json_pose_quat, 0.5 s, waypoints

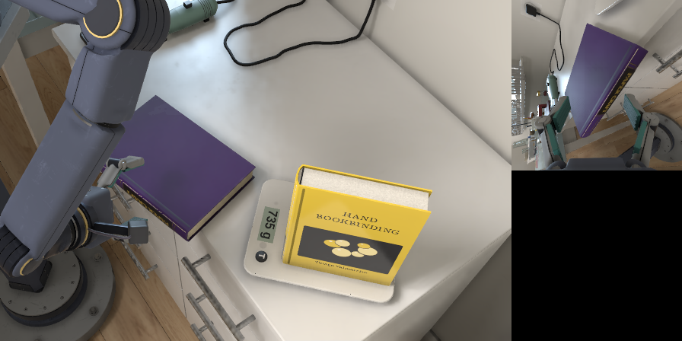R 379 -111 54, 35 76 -55, 14 -62 -77, 83. Camera 594 -551 817, -5 56 -83, 99 16 4
{"arm": {"position": [0.379, -0.111, 0.054], "rotation": [0.433, -0.880, 0.014, -0.193], "gripper": 0.083}}

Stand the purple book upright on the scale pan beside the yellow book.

{"arm": {"position": [0.378, -0.125, 0.024], "rotation": [0.629, -0.739, 0.149, -0.190], "gripper": 0.080}}
